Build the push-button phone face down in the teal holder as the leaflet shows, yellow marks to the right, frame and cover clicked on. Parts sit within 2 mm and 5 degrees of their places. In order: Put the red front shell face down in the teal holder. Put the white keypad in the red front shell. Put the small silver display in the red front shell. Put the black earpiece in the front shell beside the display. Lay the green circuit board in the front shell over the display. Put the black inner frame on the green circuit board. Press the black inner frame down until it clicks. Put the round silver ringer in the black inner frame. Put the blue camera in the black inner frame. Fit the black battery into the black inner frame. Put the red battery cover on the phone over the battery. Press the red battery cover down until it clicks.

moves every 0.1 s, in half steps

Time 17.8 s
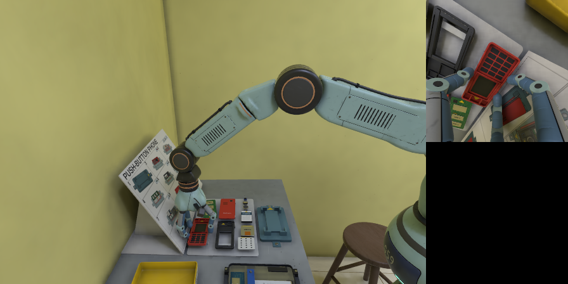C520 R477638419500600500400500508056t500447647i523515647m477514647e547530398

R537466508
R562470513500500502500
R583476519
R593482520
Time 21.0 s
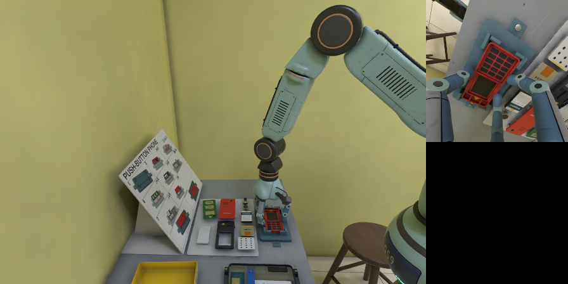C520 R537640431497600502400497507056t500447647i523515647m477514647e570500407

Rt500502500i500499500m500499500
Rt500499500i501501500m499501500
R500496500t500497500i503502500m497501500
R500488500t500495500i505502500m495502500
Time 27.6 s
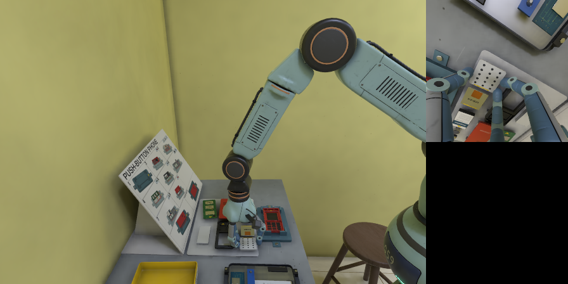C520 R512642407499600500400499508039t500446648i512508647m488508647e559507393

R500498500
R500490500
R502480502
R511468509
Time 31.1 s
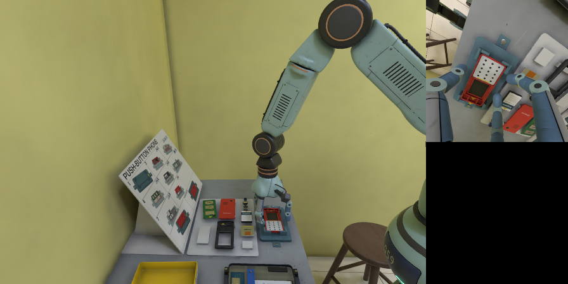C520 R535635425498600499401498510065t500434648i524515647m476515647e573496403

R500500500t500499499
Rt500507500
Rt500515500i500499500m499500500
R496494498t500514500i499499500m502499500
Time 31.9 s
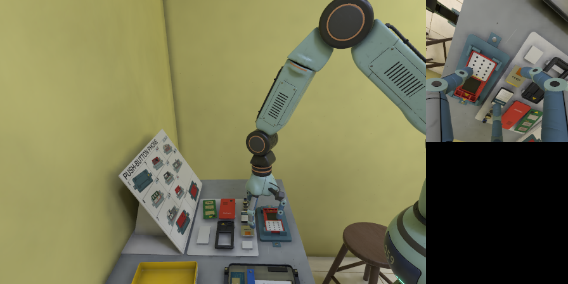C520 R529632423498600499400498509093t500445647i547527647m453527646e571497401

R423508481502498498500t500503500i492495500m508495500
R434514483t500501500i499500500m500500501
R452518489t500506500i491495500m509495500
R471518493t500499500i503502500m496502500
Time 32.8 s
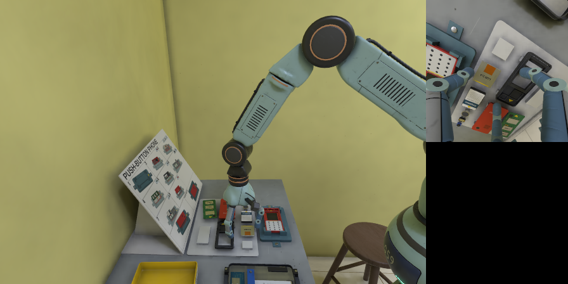C520 R513637420499600500400499508091t500447647i546527647m454527647e562506400

Ri491495500m509495500
Ri482489501m518489501
Ri485491503m515491503
Ri486492502m515492502
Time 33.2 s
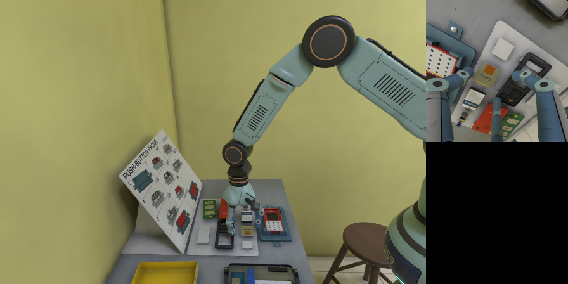C520 R513637420499600500400499508069t500447647i532518649m468518649e562506399

Ri484491500m516491500
Ri482490498m518490498
Ri485491498m515491498
Ri491495498m509495498
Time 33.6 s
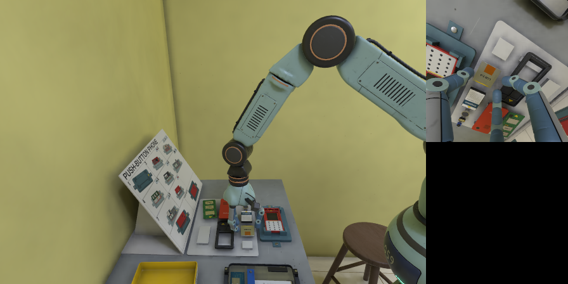C520 R513637420499600500400499508042t500446647i514508648m486508648e562506399

hold
hold
R500508500502500500500
R500516502
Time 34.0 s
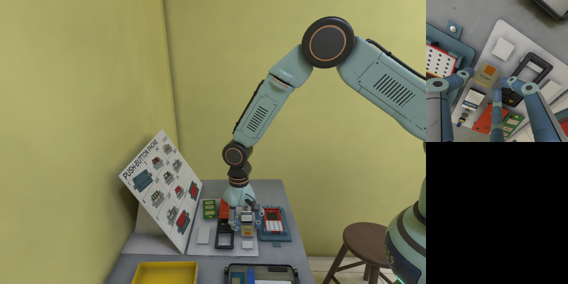C520 R513638420499600501400499508038t500446647i512507647m488507647e562506399

R500520502
R500518500
R500512500
R500508500
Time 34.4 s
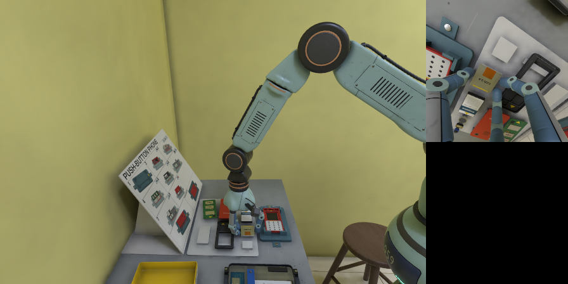C520 R513642420499600501400499508038t500446647i512507647m488507647e560508400

hold
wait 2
Rt500505500
hold
Rt500505500
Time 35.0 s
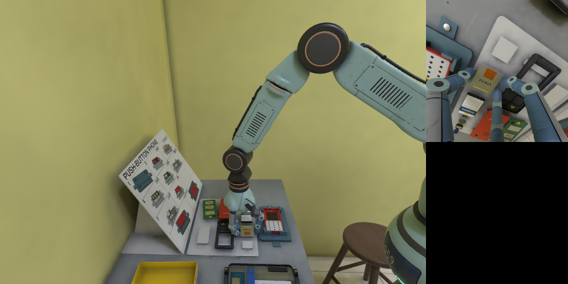C520 R513642420499600501400499508036t500450647i512507647m488507647e560509400

Rt500505500
Rt500505500
Rt500505500m500499500
Rt500506500i499498500m500498500
Rm500497499
Rt500505499i499497499
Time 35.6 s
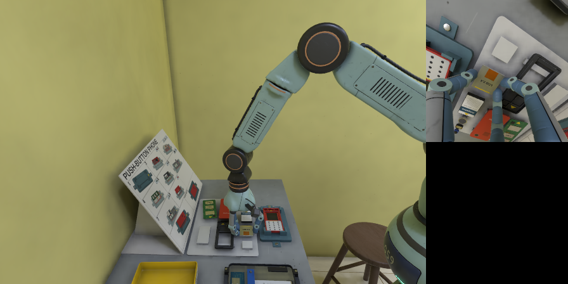C520 R513642420499600501400499508034t500453647i512508647m488508647e560509400

hold
Rm501497499
hold
R500498500
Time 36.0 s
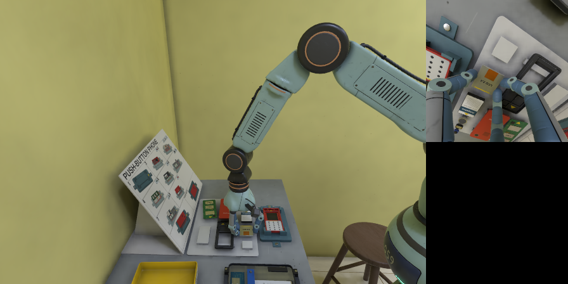C520 R513642420499600501400499508034t500453647i511508647m488508647e560509400

R500490500
R502480502
R511468509
R526462517
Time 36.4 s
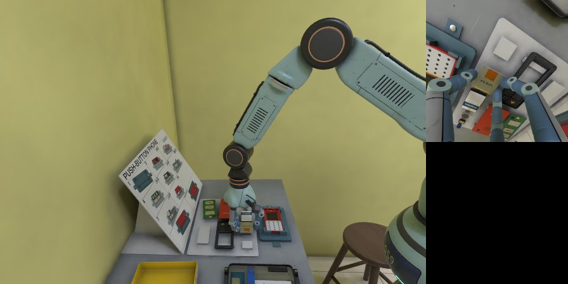C520 R514638421499600501400499508034t500453647i511508647m488508647e562506400

R550466533
R567476545
R574488550498500500500
R570500548
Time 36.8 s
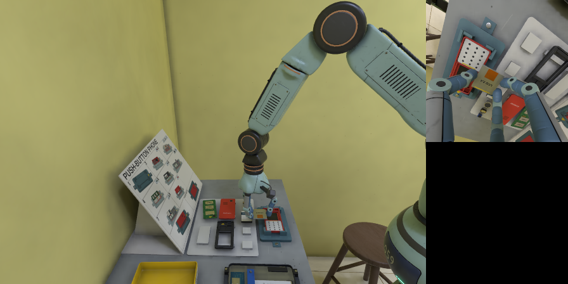C520 R527632429499600500400499508034t500453647i511508647m488508647e571499403

R559510542
R544518529
R524518515
R509516505
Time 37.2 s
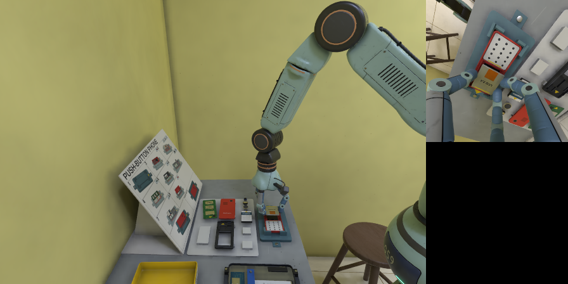C520 R537635436499600500400499508034t500453647i511508647m488508647e573498408

hold
R500504500
hold
hold
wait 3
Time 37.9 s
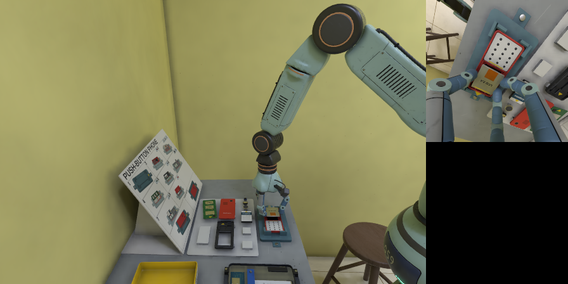C520 R537637436499600500400499508034t500453647i511508647m488508647e572499409

R500500500498498504500
R500500500499496508500
hold
hold
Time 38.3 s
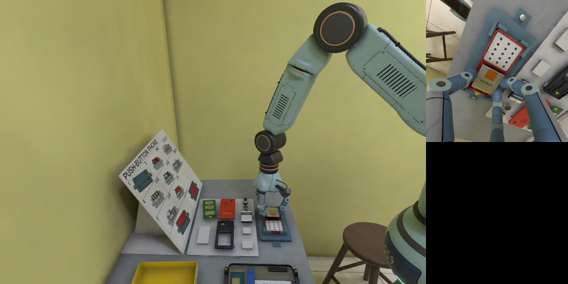C520 R537637436495600499400495507034t500453647i511508647m488508647e573499409

hold
R500502502
R500504502
hold
hold
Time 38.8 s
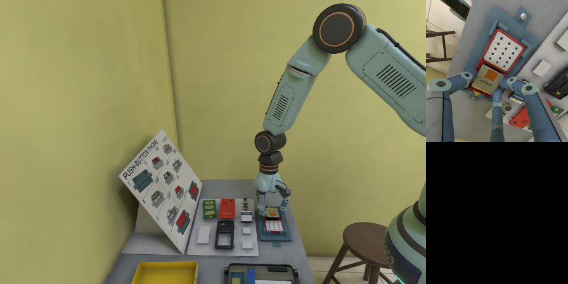C520 R537637436495600499400495507034t500453647i511508647m488508647e573499409

hold
R500500500500502498500
R498500500502502496500
hold
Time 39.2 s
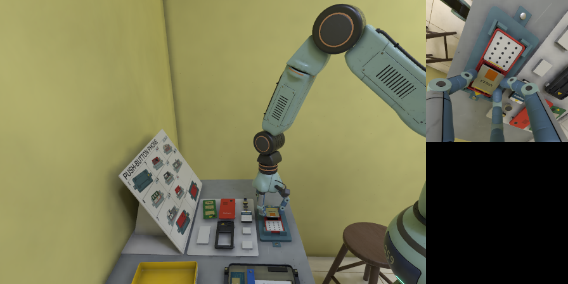C520 R537637436497600500400497508034t500453647i511508647m488508647e573499409

R500500500502500498500
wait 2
Rt500504499i500498499m501498499
Rt500501500i500499500m500499500
Rt500499500i501501500m499501500
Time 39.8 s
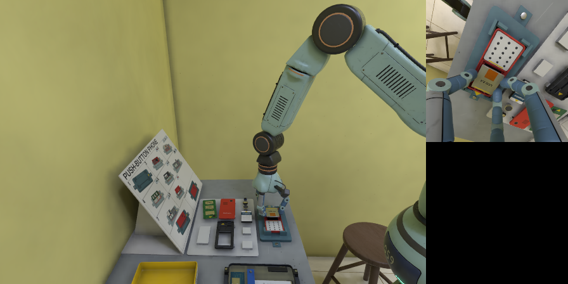C520 R537637436498600501400498508035t500452647i512508647m488508647e572499409

R500498500t500497500i503502500m497502500
R500488500t500495500i505503500m495503500
R500480500t500483500i525513500m475514500
R500486500t500485500i530516500m470516500
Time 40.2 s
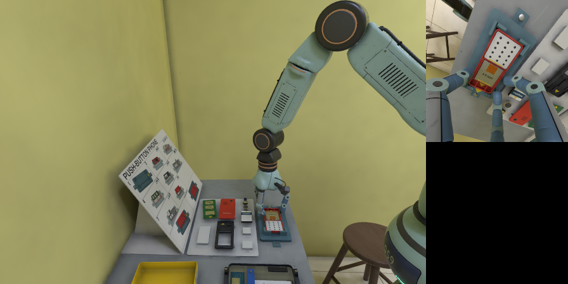C520 R537634436498600501400498508060t500442647i524515647m476515647e574498408

Rt500492500m475513500
R500500500t500503499
Rt500508500
Rt500510500i494496500m506497500
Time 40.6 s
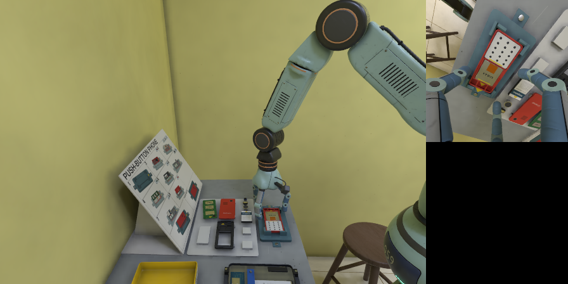C520 R537634436498600501400498508088t500442647i543525647m457524647e574498408

R498494502500502500500t500515500i490494500m510494500
R495486509500506500500t500513500i490494500m510494500
R488486519500512500500t500512500i489494500m511494500
R481492530500518500500t500512500i489494500m511494500
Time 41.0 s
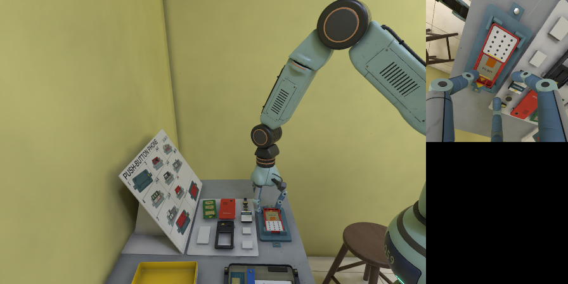C520 R535632439498600501401498514060t500458647i531518647m469518647e575497408

R474496541500524498500t500512500i489494500m511494500
R469498548500528498500t500512500i490494500m507496500
R468502552500532500500t500512500i495497500m505497500
R468504552500532500500t500504499i495497498m506496498
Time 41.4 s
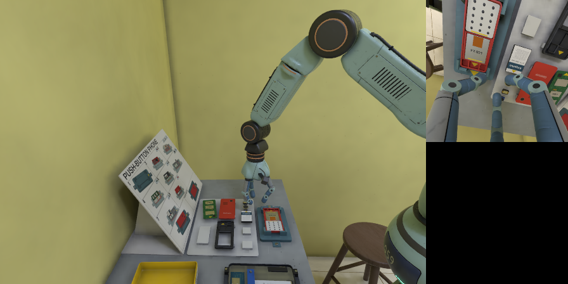C520 R529632450499600500407499536035t500472647i521512647m478513647e572502413

R468508552500530500500t500517493i478487488m524486488
R469512550500528500500t500505499i494496498m506496498
R474516541500526500500t500516494i483490491m517491490
R481518530500520500500t500496504i511506506m488507506
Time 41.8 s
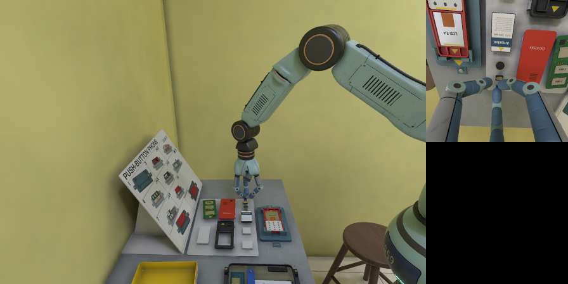C520 R523634460499600500416500554005t500485642i507504641m493504640e569509419

R490516517500510500500
R495514509502504500500
R498508502502502500500i506504502
Rm498501500
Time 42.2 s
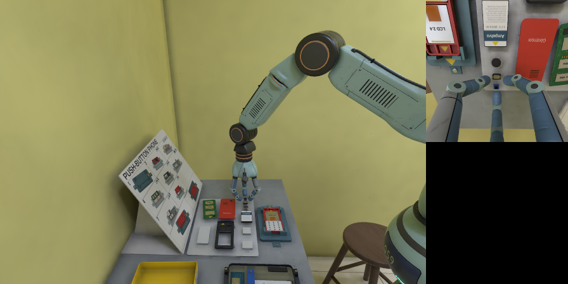C520 R522637461500600500418500557028t500478647i519511647m481511647e567512421

R500500500
hold
Rm490506500
Rm484509500
Rm485509500
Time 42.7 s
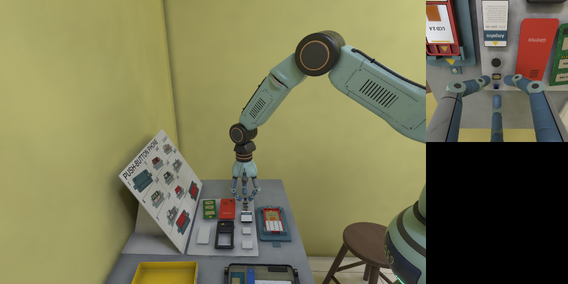C520 R522637461500600501418499557037t500478647i520511647m471517647e567512421

hold
hold
hold
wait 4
R500508502500502500500
